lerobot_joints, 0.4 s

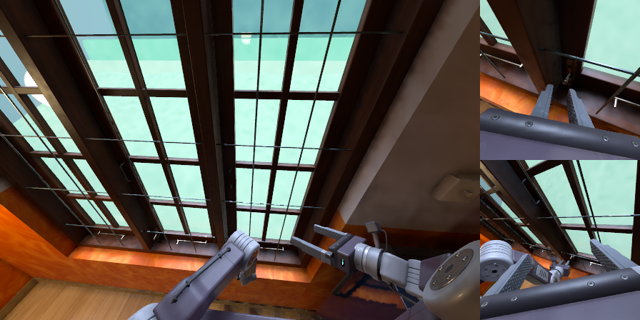R joints 52 2 146 68 70 50, 351 -188 1194, 62 62 -48, 58 -77 -24, 110. L joints -35 94 86 61 -47 162, 495 90 746, 66 32 -68, 24 -95 -22, 27. Torso joints 762. Camera 34 7 1694, 82 8 -56, 9 -100 0
{"right_j1.pos": 52.4, "right_j2.pos": 1.7, "right_j3.pos": 146.1, "right_j4.pos": 68.2, "right_j5.pos": 69.9, "right_j6.pos": 50.3, "right_grip.pos": 100, "left_j1.pos": -35.0, "left_j2.pos": 94.3, "left_j3.pos": 85.5, "left_j4.pos": 61.2, "left_j5.pos": -47.4, "left_j6.pos": 162.5, "left_grip.pos": 25, "t1.pos": 762.4}

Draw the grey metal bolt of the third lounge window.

{"right_j1.pos": 52.4, "right_j2.pos": 1.8, "right_j3.pos": 146.1, "right_j4.pos": 68.2, "right_j5.pos": 70.0, "right_j6.pos": 50.1, "right_grip.pos": 100, "left_j1.pos": -34.8, "left_j2.pos": 101.1, "left_j3.pos": 76.4, "left_j4.pos": 59.6, "left_j5.pos": -46.3, "left_j6.pos": 164.1, "left_grip.pos": 25, "t1.pos": 762.5}
